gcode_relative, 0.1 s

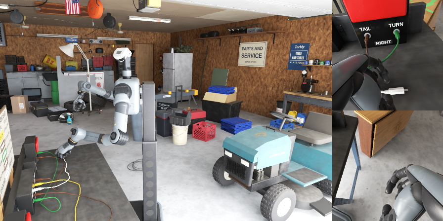R 470 -255 1126, -41 21 -89, 91 -1 -42, 11, tips 17 27 107, 26 65 109, 6 44 75, -13 40 67. L 497 170 893, 17 -43 -89, -79 -60 14, 11, tips 17 -27 108, 26 -66 109, 6 -44 75, -13 -40 67. Base. Camera -84 1728 1597, -9 -97 -24, -100 9 1

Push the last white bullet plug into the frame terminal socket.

T2 G91 G1 X1.1 Y-1.0 Z-4.0 A0.0 B0.0 C0.0 S11.1
